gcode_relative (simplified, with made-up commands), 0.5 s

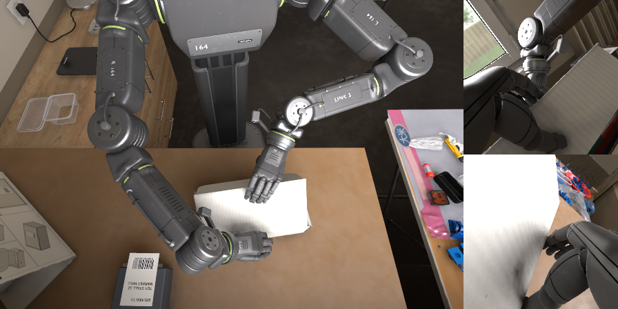R 593 -26 898, -9 5 -100, 7 100 4, 74, tips 12 -4 104, 17 83 105, 3 83 106, -11 83 102, -23 83 89. L 483 4 992, 27 -37 -89, -80 43 -42, 54, tips 16 -8 106, 17 -73 106, 3 -76 105, -10 -74 102, -23 -75 92. Base. Camera 677 -62 1560, -45 5 -89, 17 98 -3

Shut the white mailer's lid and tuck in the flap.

T1 G91 G1 X0.0 Y0.0 Z0.0 A0.0 B0.0 C0.0 S74.2
T2 G91 G1 X6.4 Y0.0 Z-3.9 A-1.8 B-10.7 C-3.3 S59.1
T2 M100 (thumb) -1.1 4.1 -1.4
T2 M100 (index) 0.0 -1.0 -0.1
T2 M100 (middle) 0.0 1.9 1.0
T2 M100 (ring) 0.0 -1.4 0.0
T2 M100 (little) 0.0 -1.1 -0.6
